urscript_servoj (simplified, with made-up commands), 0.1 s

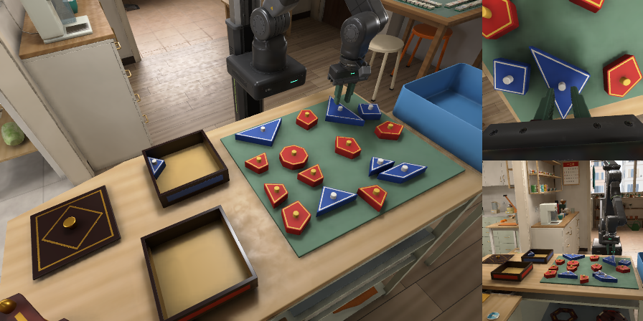R joints -12 34 101 0 45 27, 484 26 75, 0 0 -100, -25 -97 0, 26. Torso joints 473. Base. Camera 1046 -599 616, -64 28 -72, 45 89 -6
servoj([-0.2153, 0.5909, 1.7629, -0.0035, 0.7854, 0.4723])
rq_move(194)
set_torso([0.473])
set_base([0.000, 0.000, 0.0000])

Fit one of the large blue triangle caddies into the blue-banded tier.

servoj([-0.2175, 0.6134, 1.7708, -0.0037, 0.7557, 0.4747])
set_base([0.000, 0.000, 0.0001])
